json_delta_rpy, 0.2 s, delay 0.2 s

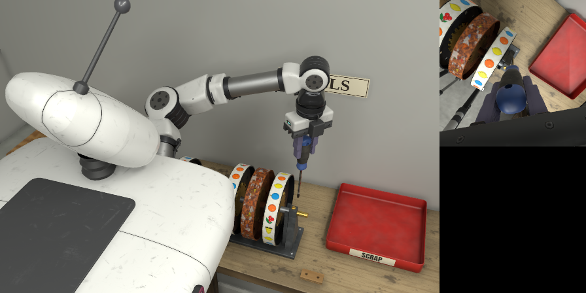R 642 -244 321, 2 4 -100, 70 -72 -2, 32. Base. Camera -238 -374 1009, 74 30 -60, 34 -94 -6

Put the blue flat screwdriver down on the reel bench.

{"arm": {"position": {"x": 26.1, "y": -5.6, "z": -13.5}, "rotation": {"roll": 1.0, "pitch": -0.9, "yaw": 6.7}, "grip": 0.23}}
